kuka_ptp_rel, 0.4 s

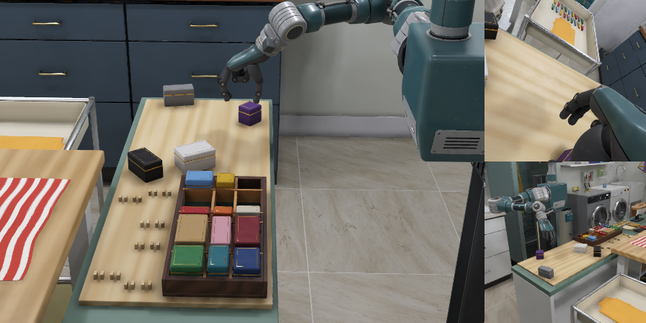R joints 118 97 -120 127 57 -65 53, 436 -373 914, 0 1 -100, 96 -26 0, 56, tips 14 11 124, 23 82 125, 6 82 125, -10 40 66, -21 39 59. Torso joints 632. Base. Camera 411 1326 1647, 1 -88 -47, -100 -2 1

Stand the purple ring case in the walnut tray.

PTP_REL {A1 -3.29, A2 2.52, A3 -0.94, A4 -3.54, A5 -8.15, A6 -5.12, A7 15.43}
